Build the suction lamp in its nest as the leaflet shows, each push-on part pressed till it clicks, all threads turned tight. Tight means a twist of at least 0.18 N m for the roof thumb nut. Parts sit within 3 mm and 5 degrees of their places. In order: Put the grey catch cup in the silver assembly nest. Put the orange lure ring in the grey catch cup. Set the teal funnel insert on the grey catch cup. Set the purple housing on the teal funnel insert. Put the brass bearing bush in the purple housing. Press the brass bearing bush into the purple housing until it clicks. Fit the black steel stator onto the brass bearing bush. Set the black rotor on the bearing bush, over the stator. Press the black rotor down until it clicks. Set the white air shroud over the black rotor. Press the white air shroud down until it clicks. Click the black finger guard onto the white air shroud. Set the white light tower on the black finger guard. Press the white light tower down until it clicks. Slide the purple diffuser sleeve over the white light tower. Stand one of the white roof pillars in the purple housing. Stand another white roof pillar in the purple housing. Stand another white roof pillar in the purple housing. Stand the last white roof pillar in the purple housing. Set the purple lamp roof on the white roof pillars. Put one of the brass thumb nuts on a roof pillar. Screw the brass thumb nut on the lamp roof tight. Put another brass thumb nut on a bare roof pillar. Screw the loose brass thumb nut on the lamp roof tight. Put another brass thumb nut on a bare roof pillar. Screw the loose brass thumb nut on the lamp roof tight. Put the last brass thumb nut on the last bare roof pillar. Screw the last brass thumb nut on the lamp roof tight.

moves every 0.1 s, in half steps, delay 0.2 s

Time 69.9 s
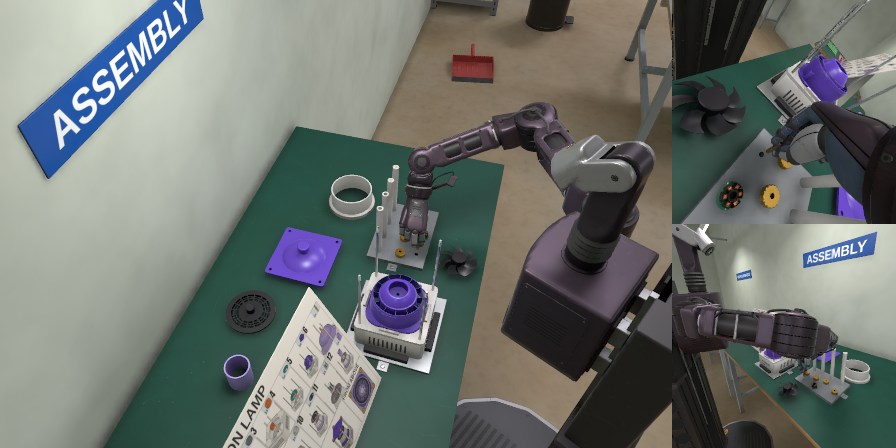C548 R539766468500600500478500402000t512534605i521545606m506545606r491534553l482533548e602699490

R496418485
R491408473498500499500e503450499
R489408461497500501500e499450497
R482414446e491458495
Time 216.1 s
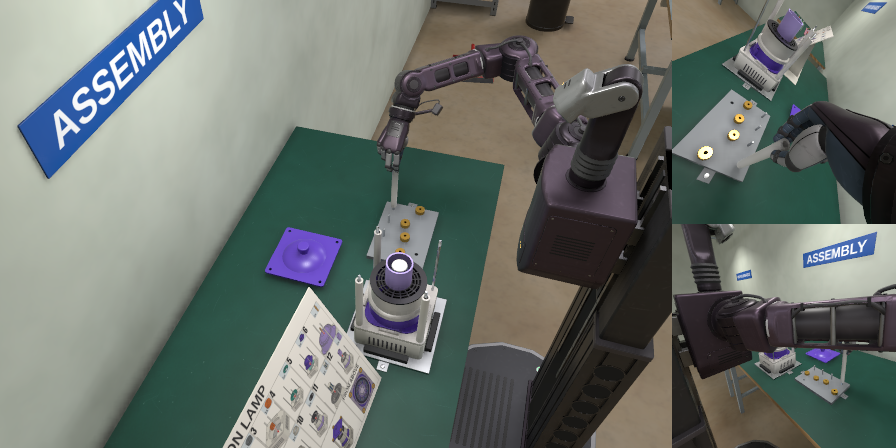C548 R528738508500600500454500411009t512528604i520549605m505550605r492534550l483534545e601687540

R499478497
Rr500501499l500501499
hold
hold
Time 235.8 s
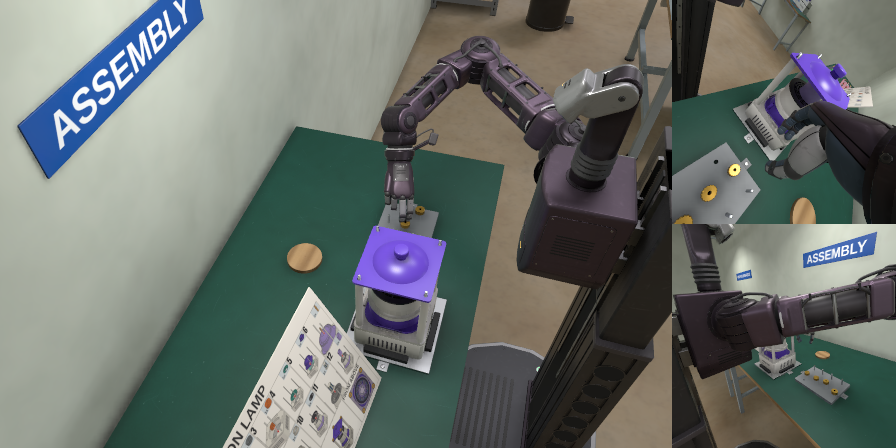C548 R528737466500600500500500400039t512513604i520565606m505565606r491534555l482533550e575682532

R500600500500472500500e474550485
R501592498502476501500
R501570498502482501500
R501544498502488501500
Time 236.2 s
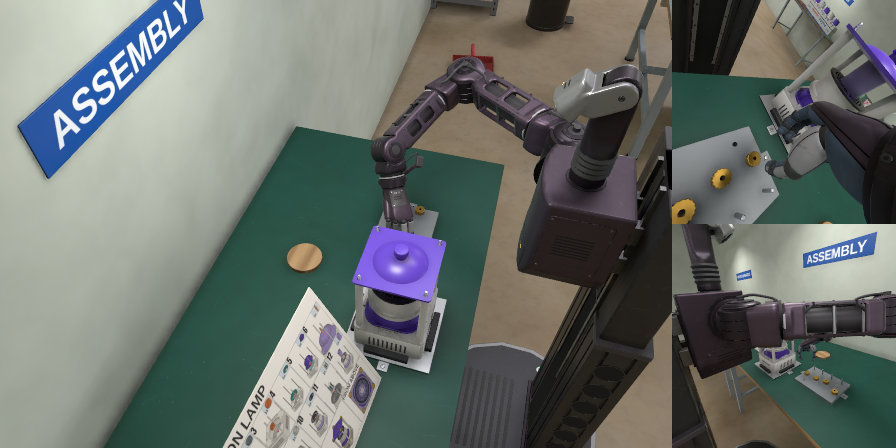C548 R529758468500600500522500402039t512513604i520565606m505565606r491534555l482533550e570694530

R501520498500494500500
R502506496500498500500
hold
hold
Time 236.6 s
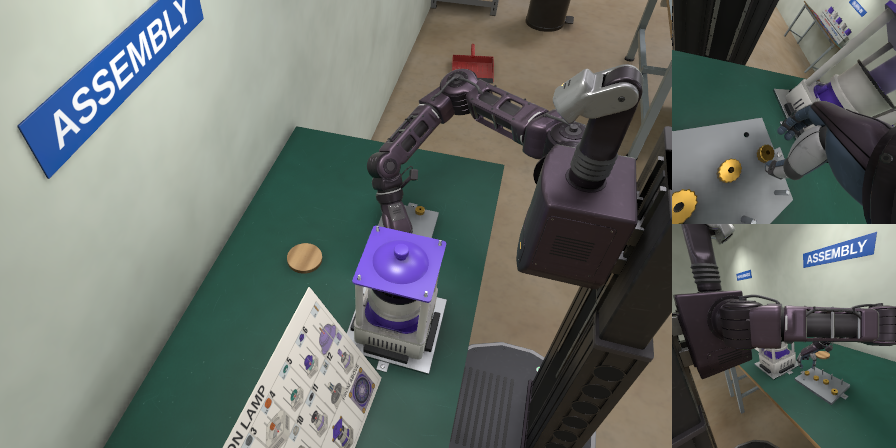C548 R529767468501600500530500404039t512513604i520565606m505565606r491534555l482533550e567700528

hold
hold
R499508497
R499520497
R501528498
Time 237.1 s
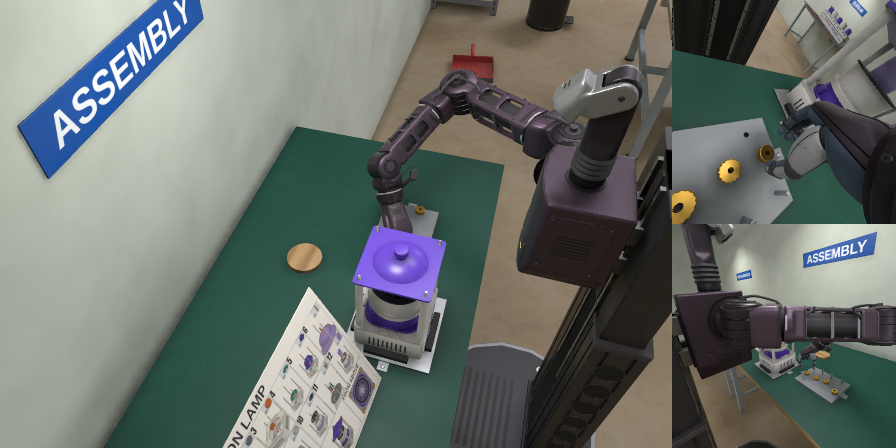C548 R529767468500600500529500404039t512513604i520565606m505565606r491534555l482533550e567700527

R501530498
R501526498
R502522496
R502512496
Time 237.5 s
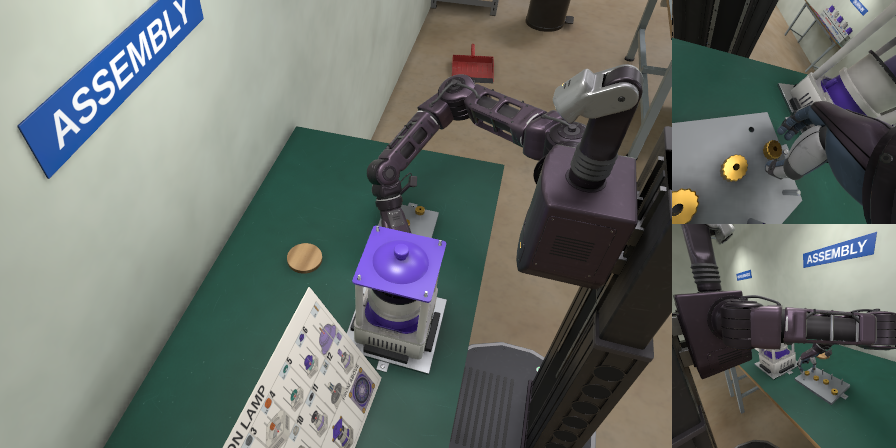C548 R528773468500600500529500404039t512513604i520565606m505565606r491534555l482533550e566703527

hold
hold
Rt500512500i500487500m500488500
hold
Rt500512500i500486500m500487500
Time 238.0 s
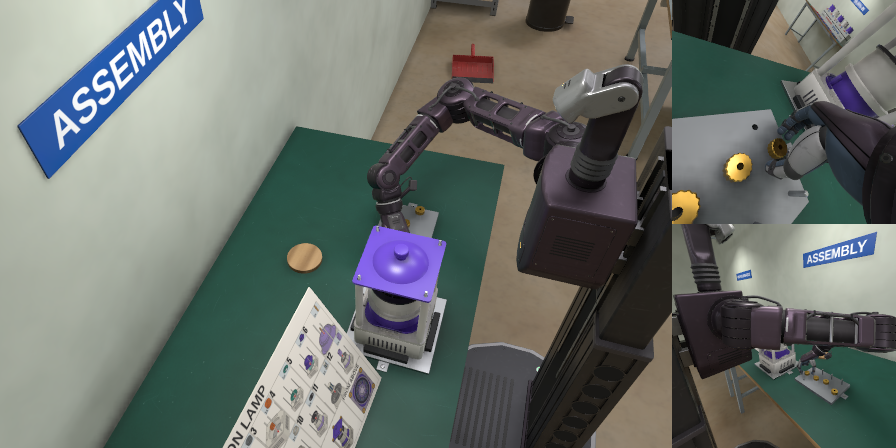C548 R529775467500600500529500404039t512513604i520565606m505565606r491534555l482533550e566705526

Rt500507500i500494499m500494499
Rt501504499i500497499m500498499
Rt501511496i499496497m500497497r500500498l500501499
Rt502516494i499493497m500494496l501500498
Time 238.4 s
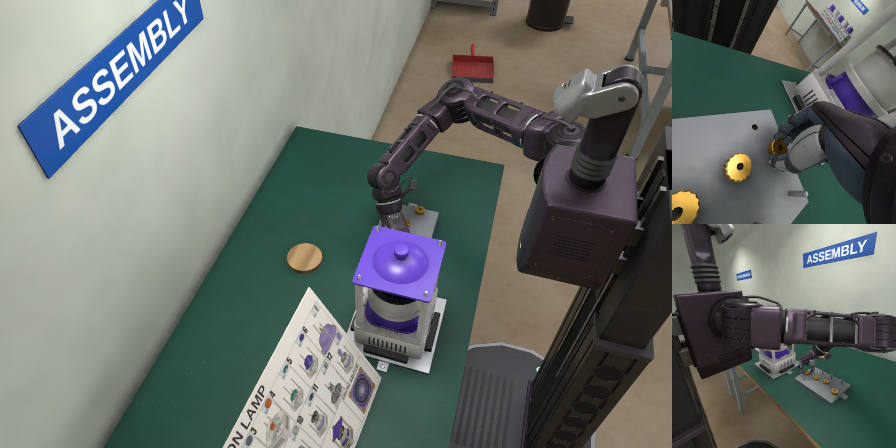C548 R529775467500600500529500404019t512521606i520553607m505554606r491534555l482533550e566705526

Rm500493497r500500498l501500498
Rt501515496i498491498m500492498r500500498l501500498
Rr500500498l500500498
R501496498m499492497r500500498l500500498e499490502
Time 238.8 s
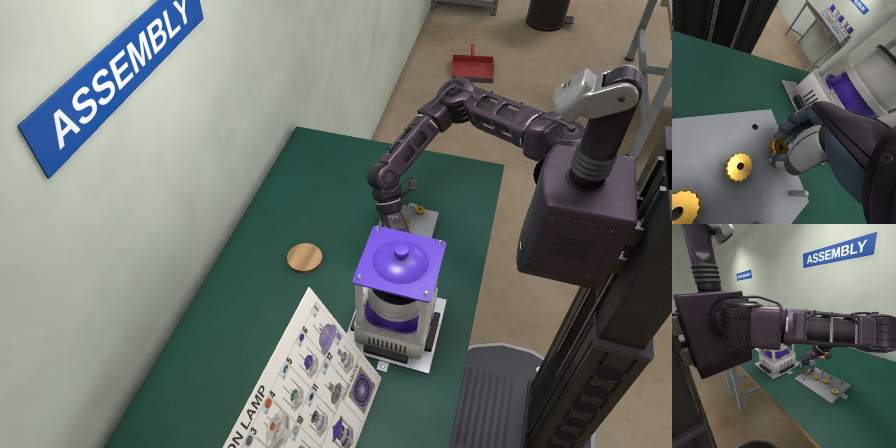C548 R529775468500600500529500404018t513523604i521553605m505554605r491534553l482533548e566705526

R501490498
R499480497r500500498l500501498
R501470498
R501472498
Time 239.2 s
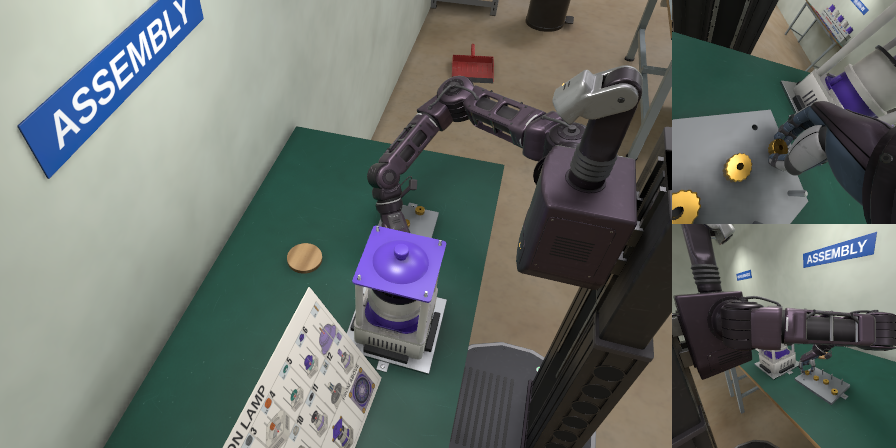C548 R529775468500600500529500404018t513523604i520552606m505554605r492534551l482533546e566704526

Rr500501498l500501499
R501496498
hold
hold
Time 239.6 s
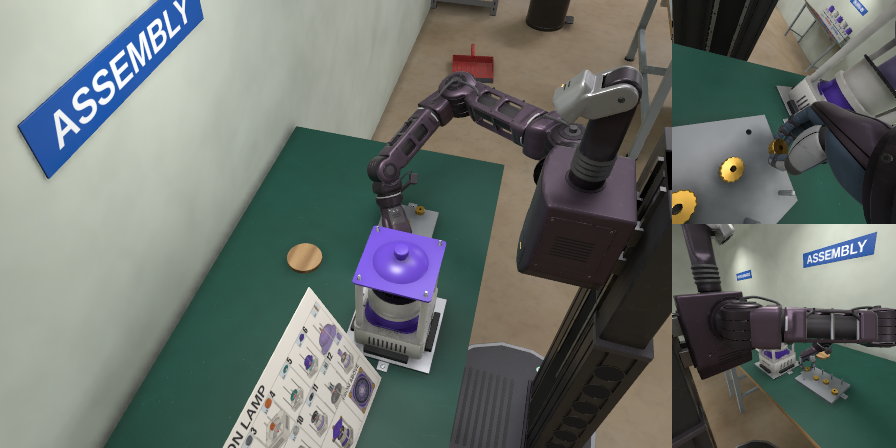C548 R528770468500600500529500404018t513523604i520552606m504554605r492534549l482534544e566702527

R501482498r500501499l500501499
R501462498
R502434496
R502408496e509450509
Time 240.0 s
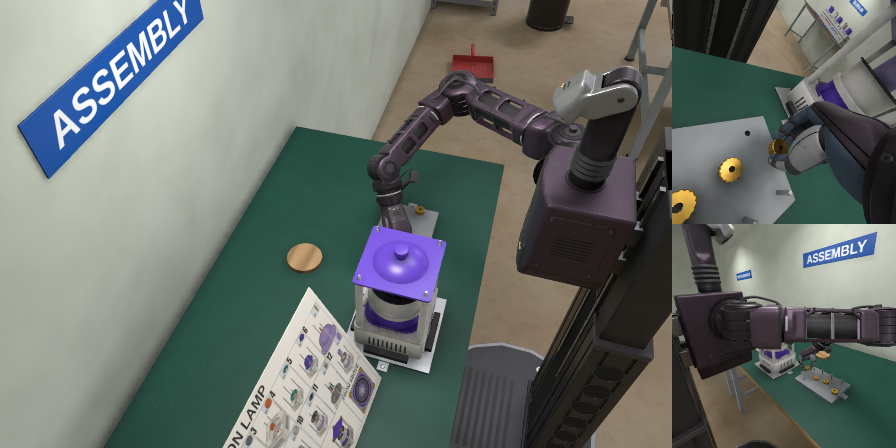C548 R528767468500600500529500404018t513523604i520552606m504554605r492535548l482535543e567701527

R500394496e510442507
R499392497e511444505
R501392498e512450504
R501390498e513450502
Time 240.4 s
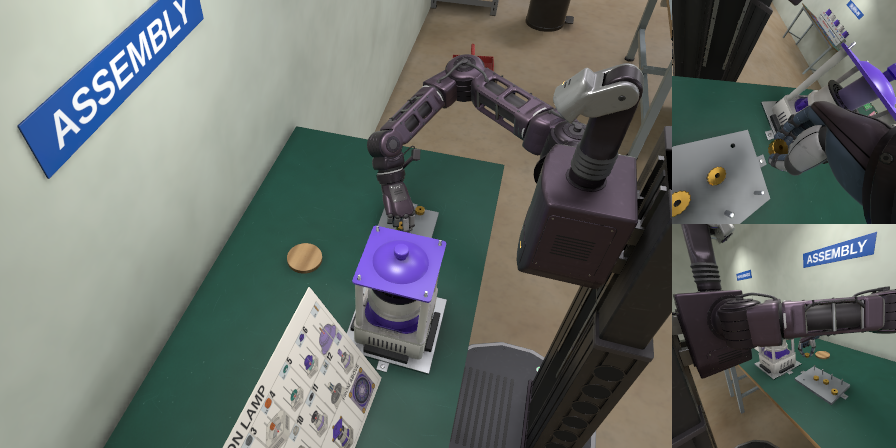C548 R528748467500600500529500404018t513523604i520552606m504554605r492536547l481536543e568691529

R502392496e510450498
R500392496e509450496
R500394496e505452491
R499402497e506446488
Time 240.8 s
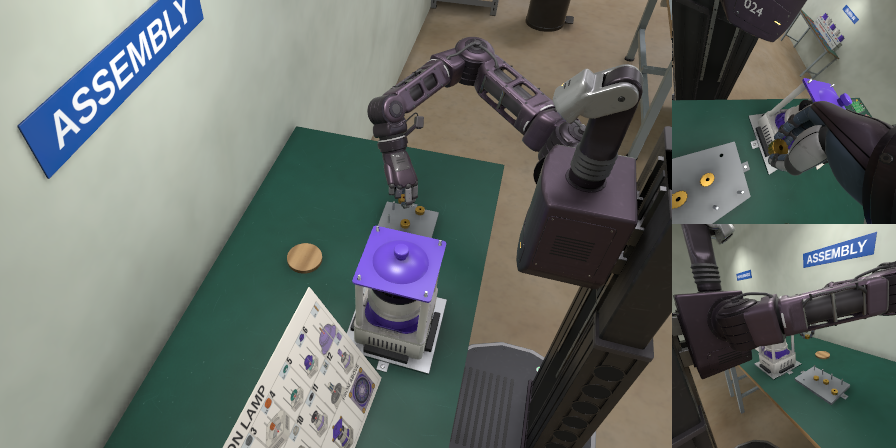C548 R529724468500600500529500404018t513523604i520552606m504554605r492536547l481536543e571680529

R501424498e510450489
R502450496e506468492
R501476498e503484495
R499492497
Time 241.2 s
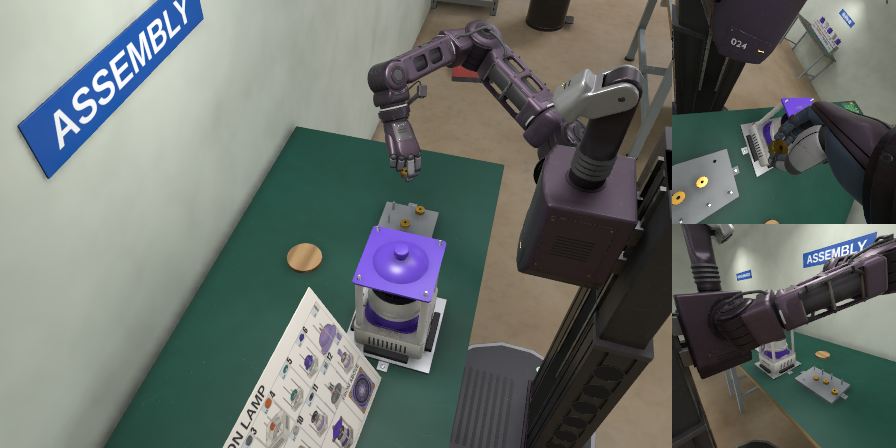C548 R529706467500600500529500404018t513523604i520552606m504554605r492536547l481536543e572669527

Rt500516495r500501499
hold
hold
hold
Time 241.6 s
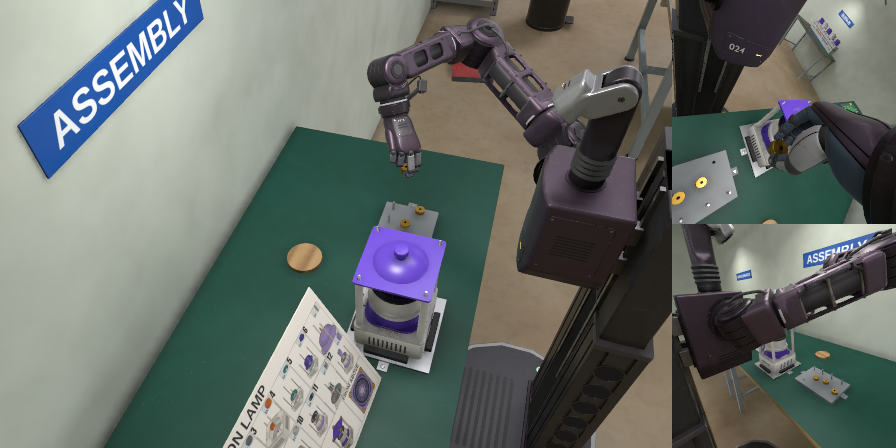C548 R528704467500600500529500404018t512523604i520552606m504554605r492536547l481536543e572667526

B500503500
B500512500
B500525500
B500538500
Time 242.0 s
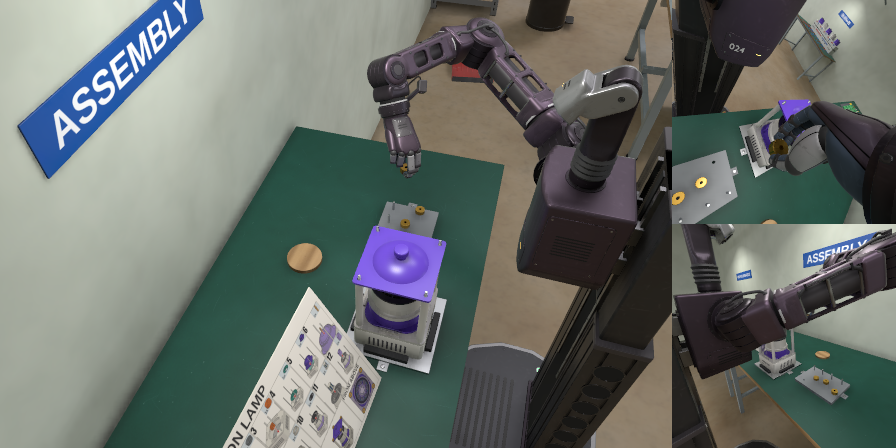C548 R528704467500600500529500404018t512523604i520552606m504554605r492536547l481536543e572667525

B500547501
B500555501
B500561501
B500563501
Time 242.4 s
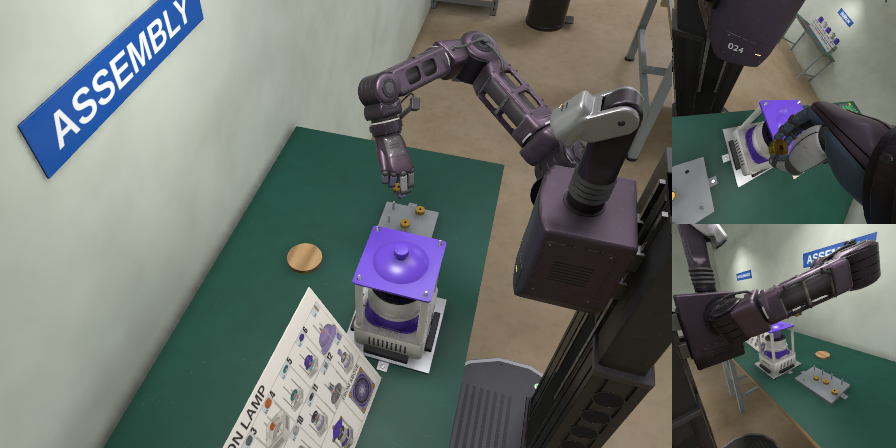C548 R522704450500600500530500404018t512523604i520552606m504554605r492536547l481536543e566667511

B500562501
B500558500
B501552500
B501544500
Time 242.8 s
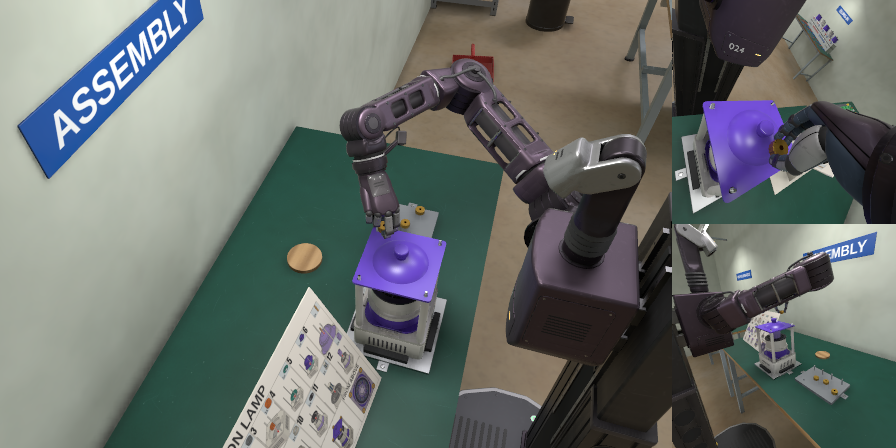C548 R513704423500600500530500405018t512523604i520552606m504554605r492536547l481536543e557667485

B500532501
B500520501
B500509500
hold
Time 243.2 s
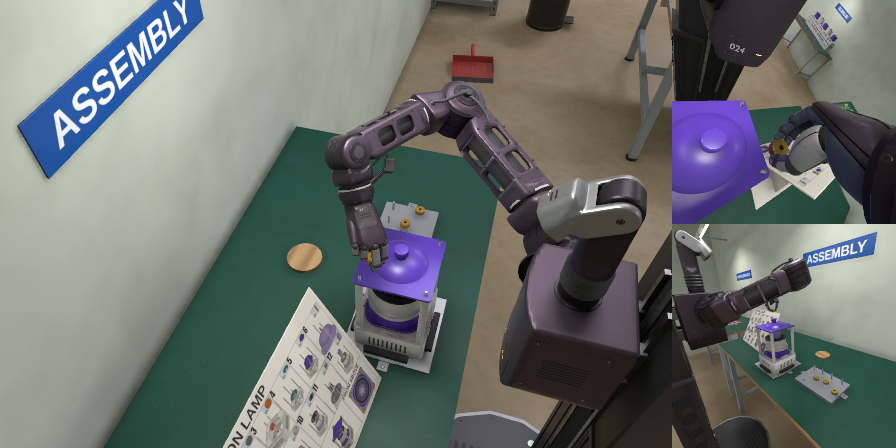C548 R506704407501600501530500405018t512523604i520552606m504554605r492536547l481536543e551667467

hold
hold
hold
Rt502515495m501493497
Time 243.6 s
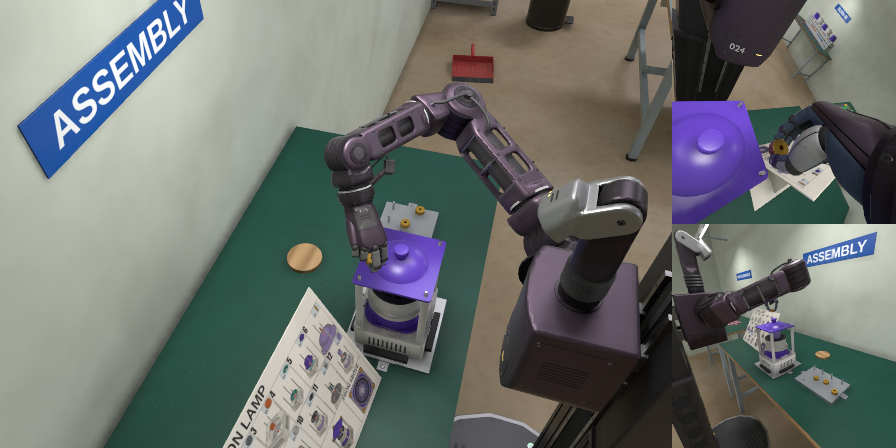C548 R507704407500600500530500405018t512523604i520552606m504554605r492536547l481536543e550667465

hold
hold
R496494500500504500500
R487490503500508500500
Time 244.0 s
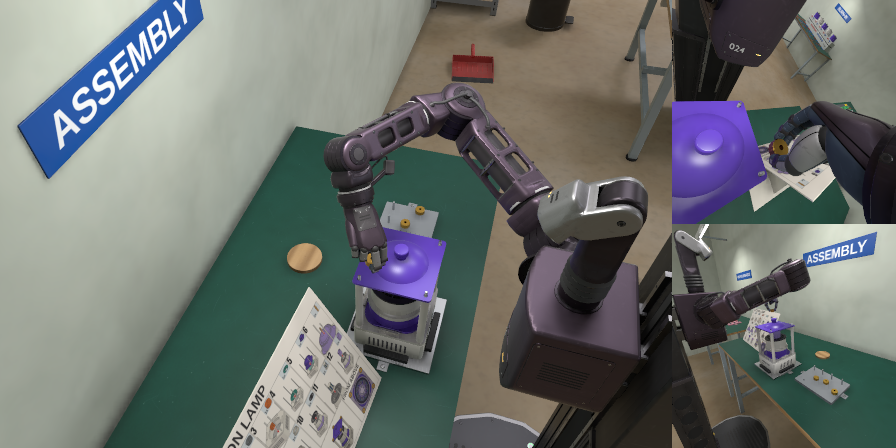C548 R506704406500600500530500405018t512523604i520552606m506554605r492536547l481536543e550667465

R479492505500516500500
R477502506500522500500
R481522506502526501500
R487538503502526501500
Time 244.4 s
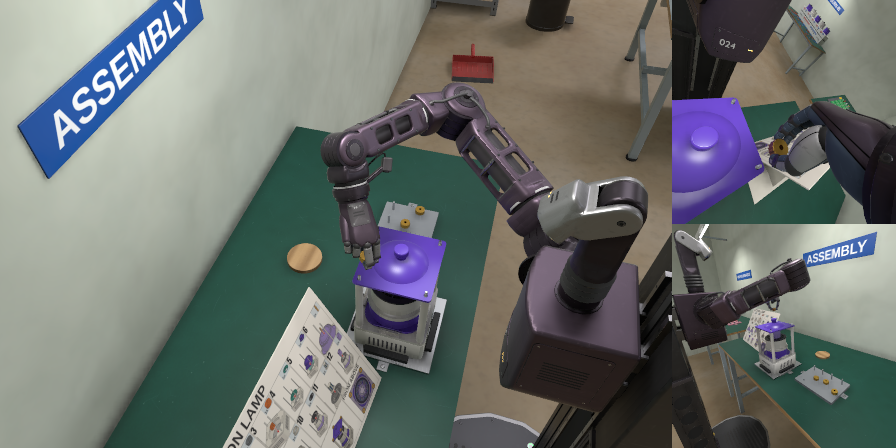C548 R503703408501600500521500402018t512523604i520552606m506554605r492536547l481536543e550667465

R496538500499518502500
R499528497499512502500e510504507
R502514496e505498503
R502502496
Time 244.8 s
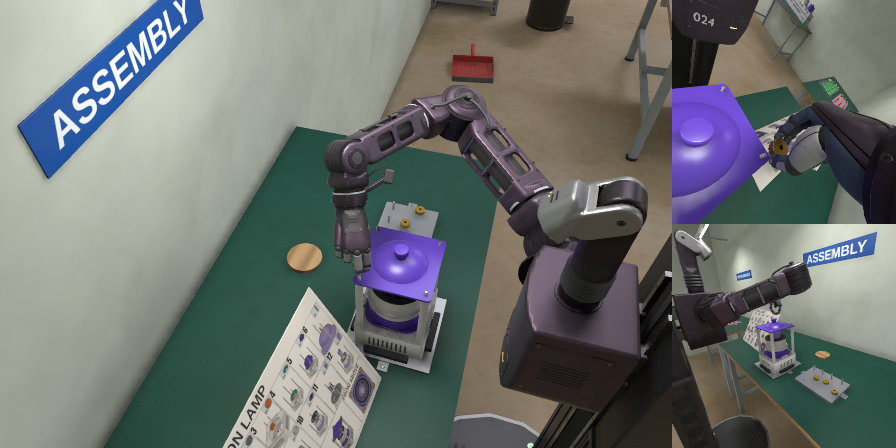C548 R501710409500600500506500400018t512523604i520552606m506554605r492536547l481536543e551670467

hold
hold
R501506498t503515496
R501514498
R501518498
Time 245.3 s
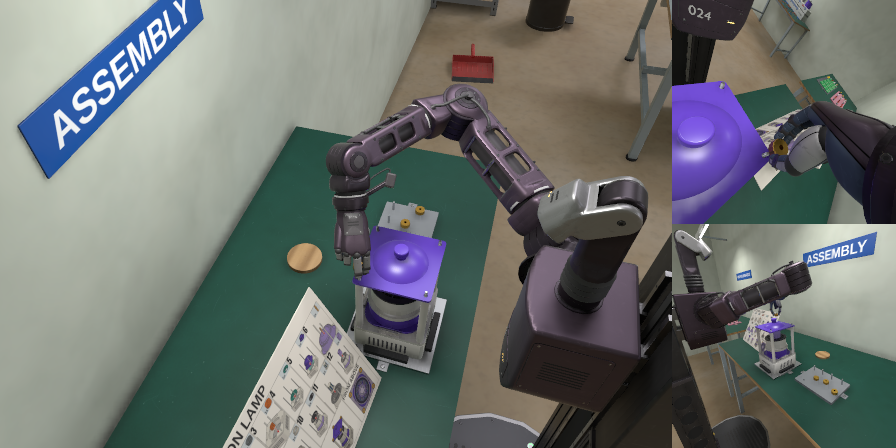C548 R501711409500600500504500400018t512523604i520552606m506554605r492536547l481536543e552669467

R499516497
R500514496
R502512496
R501508498
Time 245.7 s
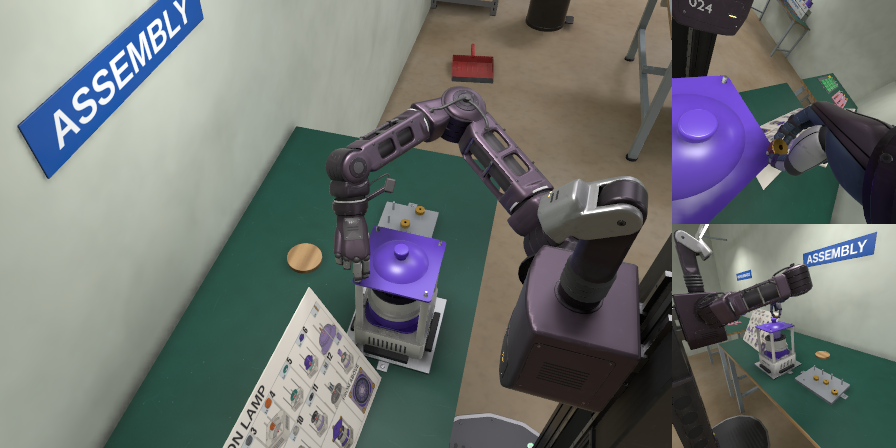C548 R500715409500600500504500400018t513523604i520552606m506554605r492536547l481536543e552671468

R501506498
hold
hold
hold
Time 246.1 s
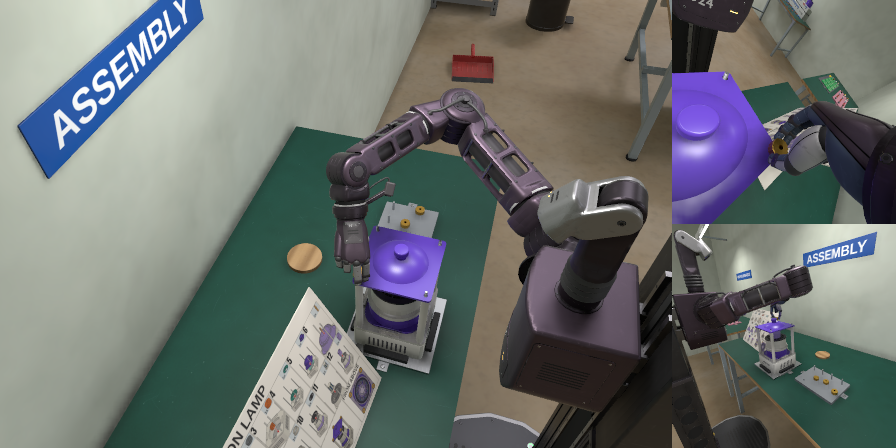C548 R500717409500600500504500400018t513523604i520553606m506554605r492536547l481536543e552672468

R501504498
R501508498500508500500
R501506498500546500500e532486512
R501502498501588498500
R501500498500604500500
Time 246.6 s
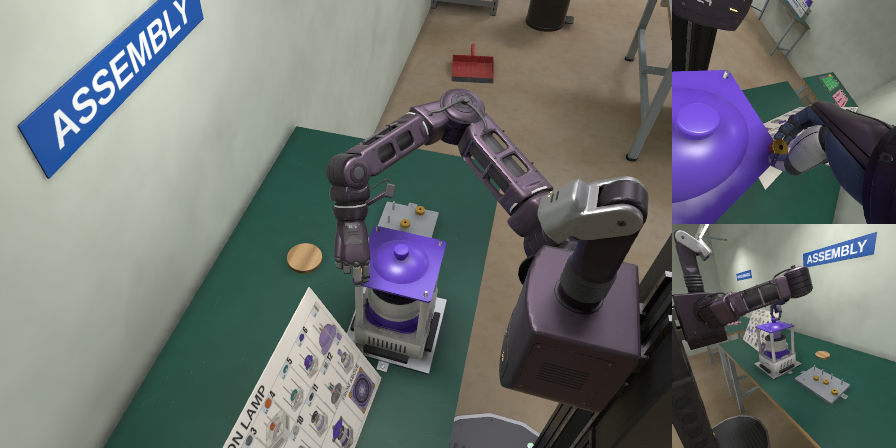C548 R500718409500600500502500400018t513523604i520552606m506554605r492536547l481536543e552673468

R499502497500604500500e551430492
R499502497500594500500
R502500496500584500500
R501502498500580500500e505454473
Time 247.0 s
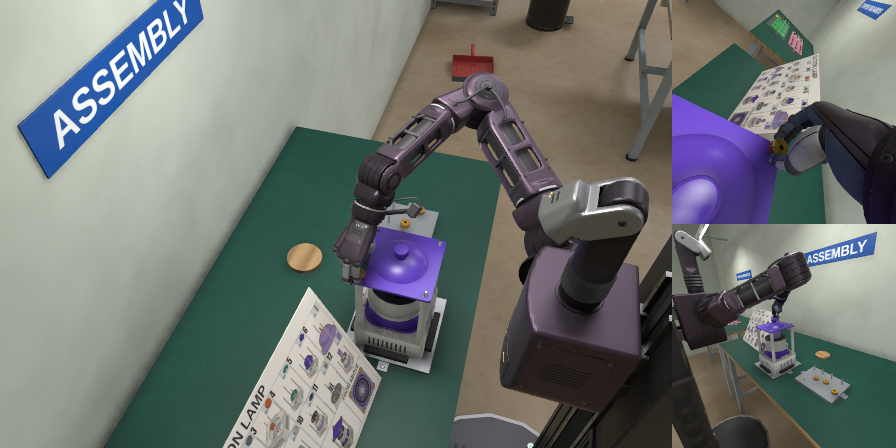C548 R500718409500600500438501422018t513523604i520553606m506554605r492536547l481536543e563663469

R501502498500586500500e482492486
R499500497502592501500e460504486
R498500499502602501500
R499502497502608501500e438452428
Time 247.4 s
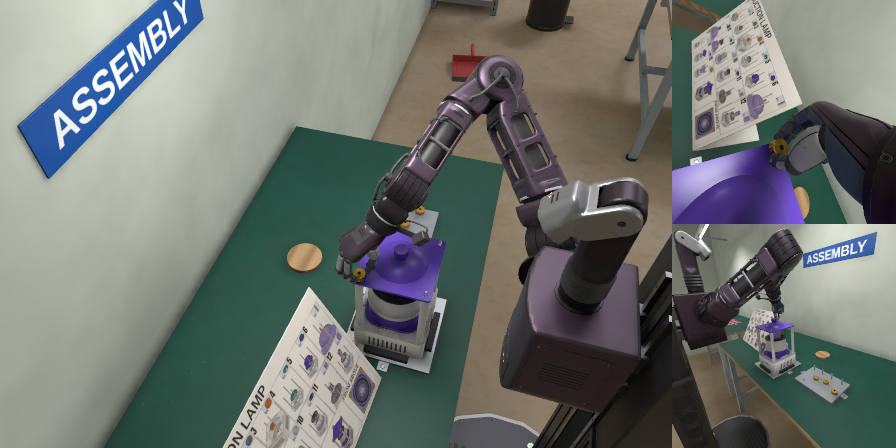C548 R500718409501600500404501472018t512523604i520552606m506555605r492536547l481536543e564653464

R499502497502610501500e442430397
R499500497500612500500e454418369
R500500500500612500500e461432364
R500500500502614501500e461462382
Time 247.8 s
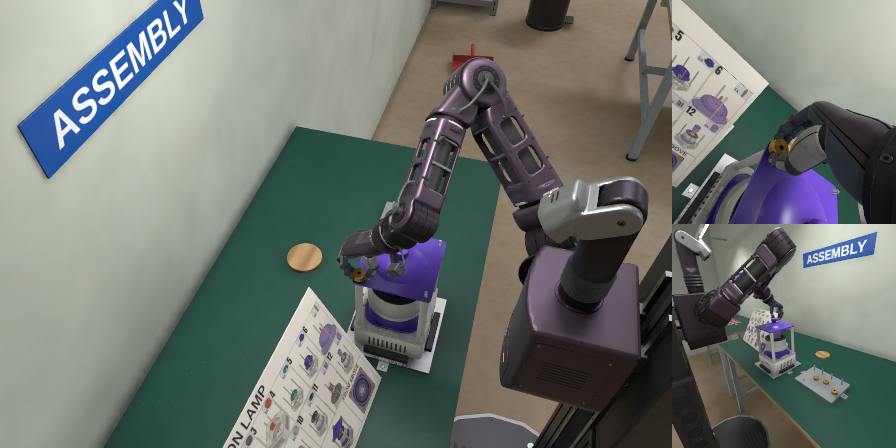C548 R500718409500600500412500548018t513523604i520552606m506554605r492536547l481536543e552644450

R500500500503612499500e465482397
R502500501501610498500t502514496i499492497m499493498e469488401
R501500498500580500500t501507498i500496499m499497499e479496431
R501500498500536500500t500501500i500501500m500501500
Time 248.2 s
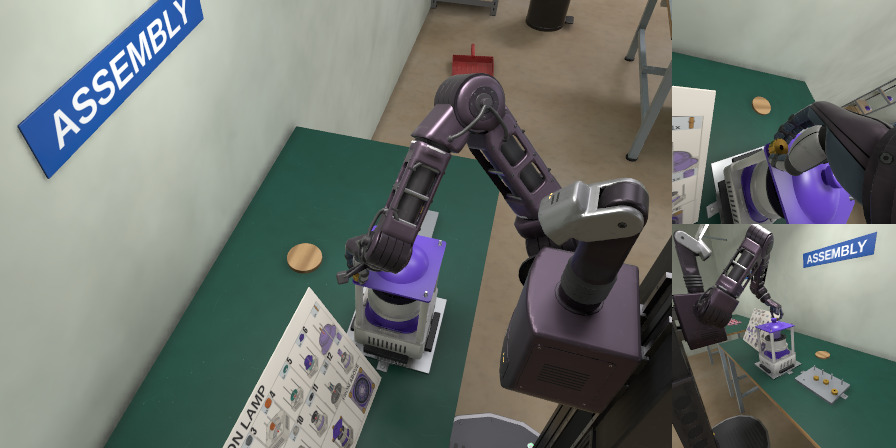C548 R500718409500600500477500597018t513523604i520552606m506554605r492536547l481536543e544634425

R500500500500480500500t500498500i499503500m501502500
R500502500500428500500t501496500i499505500m501504500
R502500496500398500500t501494500i500509500m500506500r500499502l500499502
R502498496500390500500t500495500i500507500r500499503l500499503e540502585
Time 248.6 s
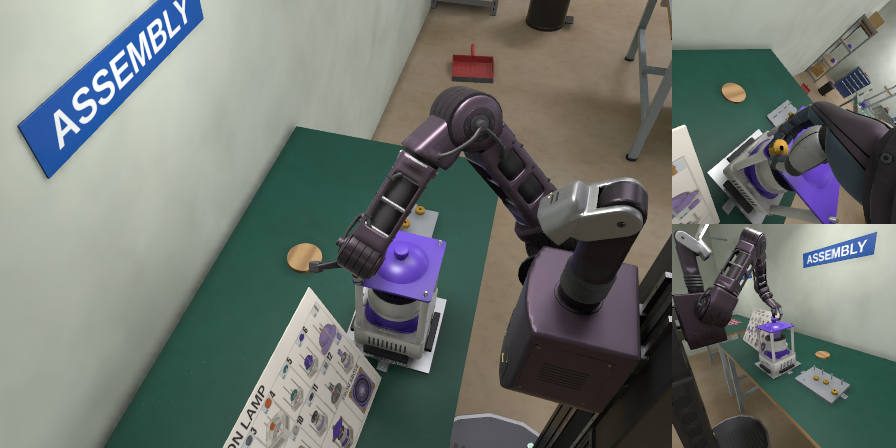C548 R500718409500600500506500600021t512521604i520554606m506556605r492536547l481536543e542633417

R502498496500388500500t500498500i500504500r500498506l500499503e539522614
R502500496498388499500t500501500r500499504l501498504e536550637
R499502497498388499500i500499500r500500503l501499504e543566636
R499500497499390502500r500500502l500500502e550580626
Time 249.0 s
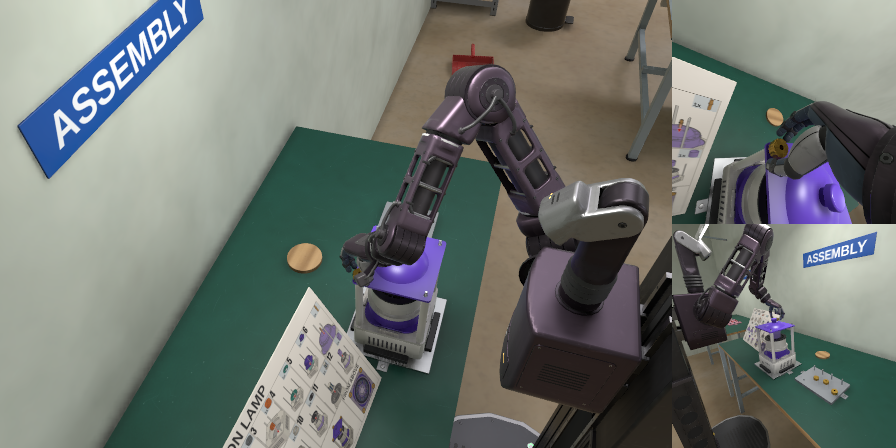C548 R500718409500600500433500574033t513516604i520562606m506561605r492535550l481534545e550634434

R502500496499392502500l500500501
R501500498500398500500r500500502l500500501
R501500498500404500500
R499498497500408500500r500500501e518568549
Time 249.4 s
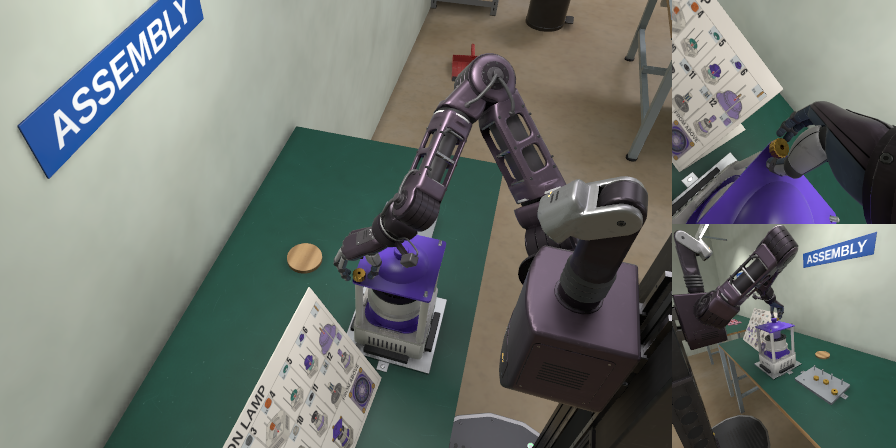C548 R500718409500600500400500502031t513517604i520561606m506561605r492534554l482534548e560649460

R499498497499410502500r500499501e496594547
R500502500500404500500e478608538
R500502500502398501500t500502500i500496500m500497500
R501500498500390500500t500505500i500494500m500495500
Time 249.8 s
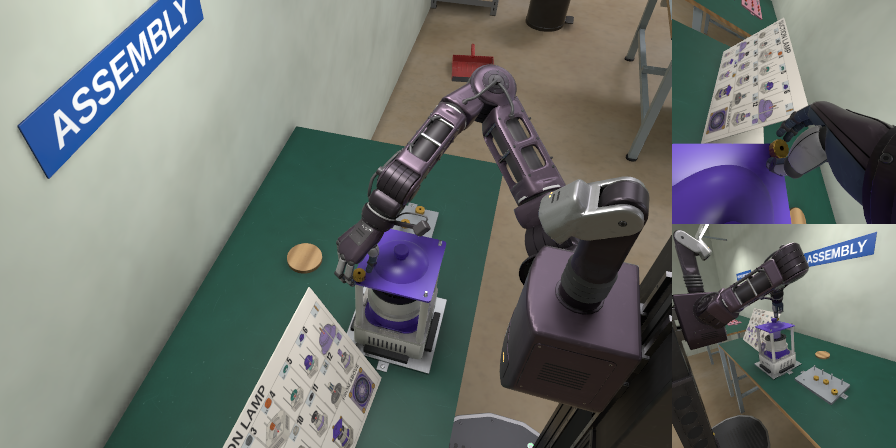C548 R500718408500600500422500438031t513517604i520561606m506561605r492534555l482533549e564663470

R502500496500390500500i500494500m500495500
R502500496499420502500t500504500i500493500m500495500l500499501
R502500496499464502500t500504500i500493500m500495500
Rt499499500i500498499m500494500
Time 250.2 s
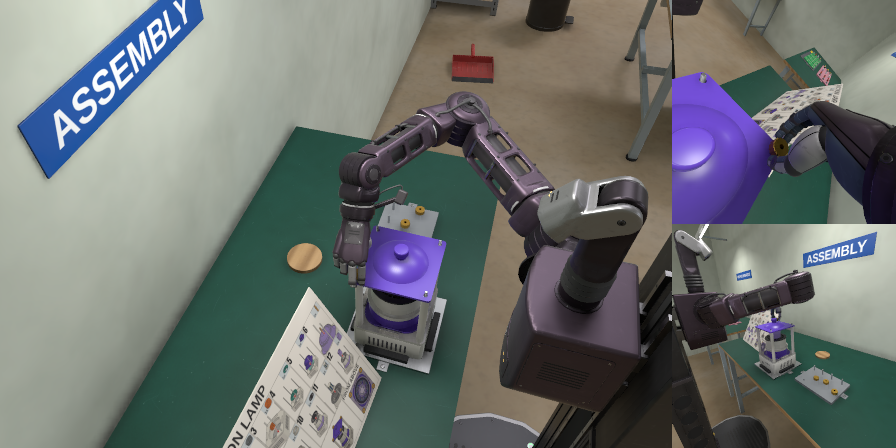C548 R500718409500600500488500401023t513521604i520556606m506557605r492534556l482533549e553678470

Rt499502500i500496499m500499500
Rt500508498i499494498m499497498r500500499l501501499
R498500499501534498500t501513497i499493498m499495497r500500497l501500498
R498500499501578498500t501512497l501500498e550476521
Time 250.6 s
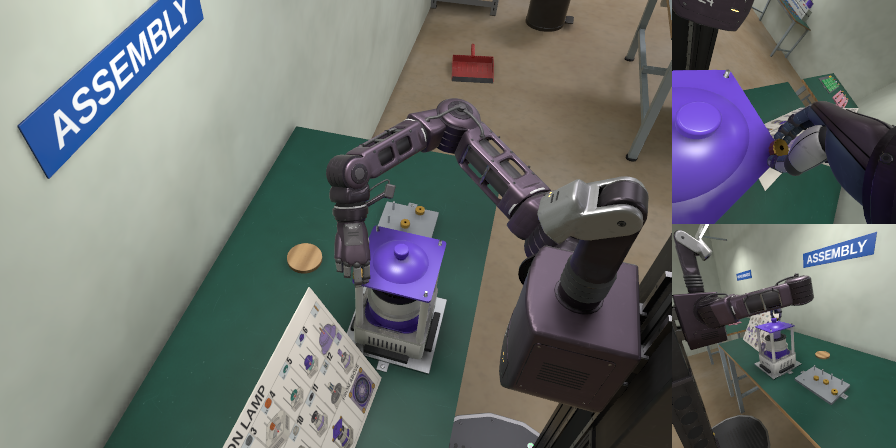C548 R500718409500600500504500400020t513520605i520553606m506554606r492534556l482532550e551679469

R501498498502602501500l501500498
R499498497501606503500t501512497i499492498m500494498r500500498l501500498
R499498497499600502500t502513496i498491497m500492497r500500498l500500498
R499498497499598502500t502514496r500500498l500500498
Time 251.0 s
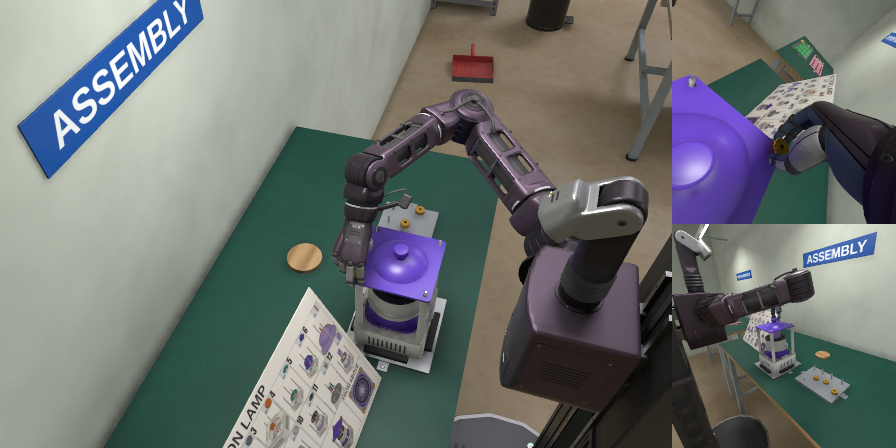C548 R500718409501600501458501409018t513523604i520552606m505555605r492534553l483533548e559675472

R499500497500594500500r500500498l500500498e500452482
R498498499500600500500r500500498
R498498499500606500500
R499498497499608502500r500501498l500501498e446434434
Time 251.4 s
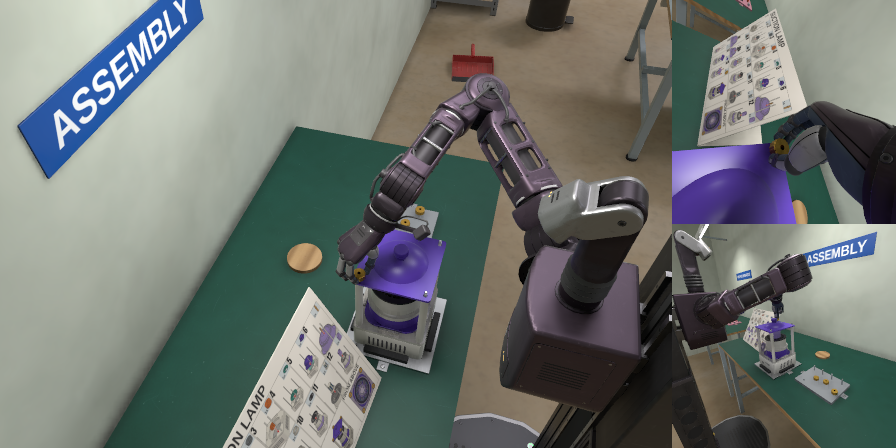C548 R500718408500600500409501459017t512523604i520552606m505554605r492533551l483533546e562665471

R499498497500612500500e446400399
R501500498500612500500e456384366
R501498498502612501500e469394350
R502498501502612501500t503514496r499501499l500501500e473426354
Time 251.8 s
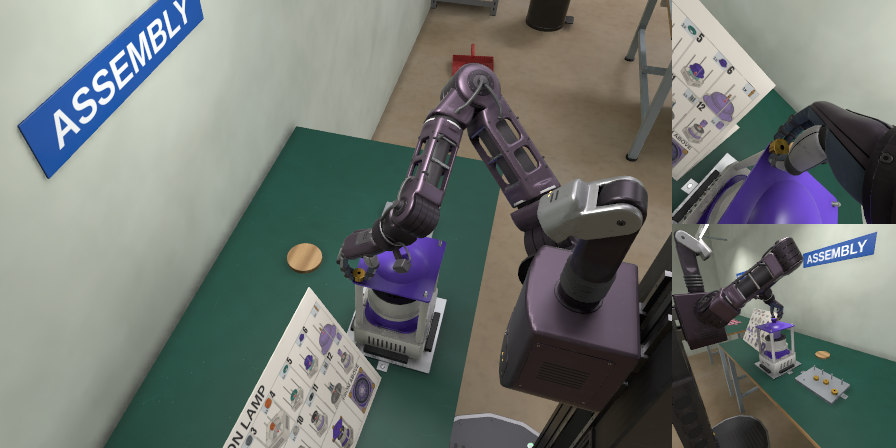C548 R500718409501600500407501537017t513523604i520552606m505554605r492534548l482534544e552650456

R502498501500612500500e468462381
R503498499500612500500e467486405
R503498499500604500500t501511497i499493498m500495498e469500424
R504498497500564500500t500504499i500498499m500498499
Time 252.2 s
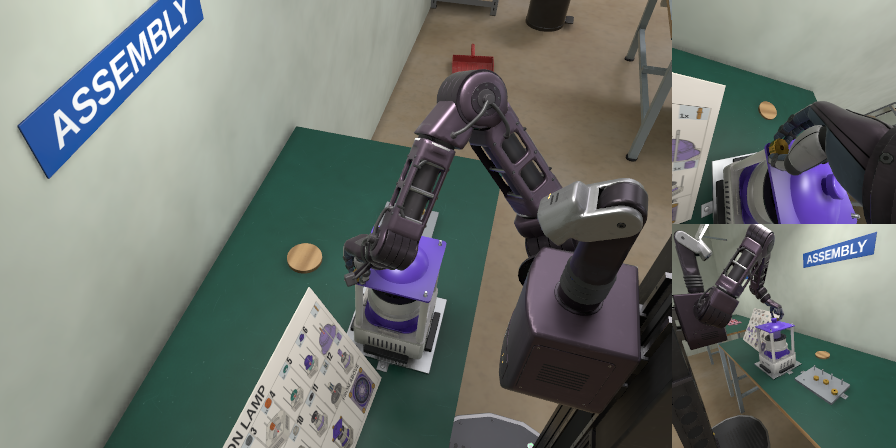C548 R500718409500600500465500594017t513523604i520552606m505554605r492535548l482535543e545634427

R504498497500514500500t500499500i500501500m500501500
R503498499500456500500t501497500i500503500m500503500
R501498498500412500500t501495500i499505500m500505500
R502500496500392500500t500494500i500509500m500506500r500500503l500499503
